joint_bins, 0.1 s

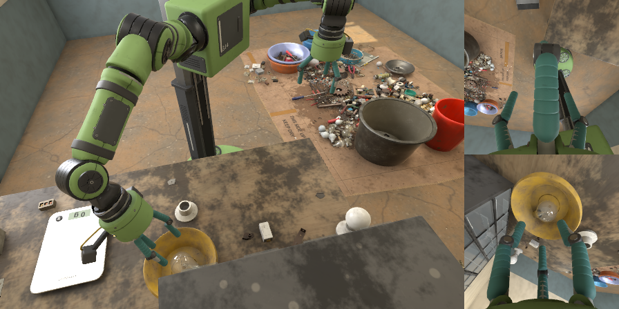R joints -46 135 -58 62 -131 -66 165, 375 -670 125, 39 11 -91, -88 -25 -40, 61. L joints 103 3 -85 74 101 -99 72, 474 -50 209, 0 0 -100, 0 -100 0, 102. Torso joints 708. Camera 643 -770 669, -39 55 -74, 84 54 -4

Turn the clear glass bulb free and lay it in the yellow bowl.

128 128 128 128 128 128 128 151 128 128 128 128 128 128 128 255 128
